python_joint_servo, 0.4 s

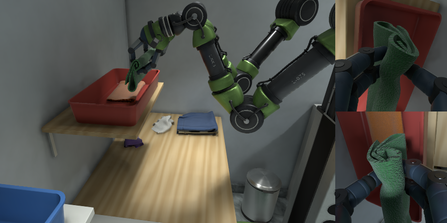R joints -26 35 114 -27 -81 -165, 667 -22 621, 52 -1 -85, -85 4 -52, 4, tips 0 -13 145, 12 8 147, -12 7 147. L joints -10 31 122 -14 -82 -171, 669 155 618, 52 1 -85, 85 10 52, 4, tips 0 13 145, 12 -10 147, -12 -7 147. Torso joints 803. Base. Camera 470 873 806, 12 -90 -43, -99 -14 0
right.servo_j([-0.462, 0.613, 1.994, -0.471, -1.413, -2.880])
right.gripper.move(0.004)
right.move_thumb(0.000, -0.013, 0.145)
right.move_index(0.012, 0.008, 0.147)
right.move_middle(-0.012, 0.007, 0.147)
left.servo_j([-0.180, 0.547, 2.128, -0.242, -1.436, -2.976])
left.gripper.move(0.004)
left.move_thumb(0.000, 0.013, 0.145)
left.move_index(0.012, -0.010, 0.147)
left.move_middle(-0.012, -0.007, 0.147)
torso.move(0.803)
base.move(0.000, 0.000, 0.000)

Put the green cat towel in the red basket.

right.servo_j([-0.409, 0.722, 1.786, -0.428, -1.315, -2.866])
right.gripper.move(0.000)
right.move_thumb(0.000, 0.021, 0.125)
right.move_index(0.012, -0.019, 0.132)
right.move_middle(-0.012, -0.020, 0.131)
left.servo_j([-0.159, 0.651, 1.915, -0.230, -1.340, -2.952])
left.gripper.move(0.000)
left.move_thumb(0.000, -0.020, 0.124)
left.move_index(0.012, 0.016, 0.133)
left.move_middle(-0.012, 0.020, 0.131)
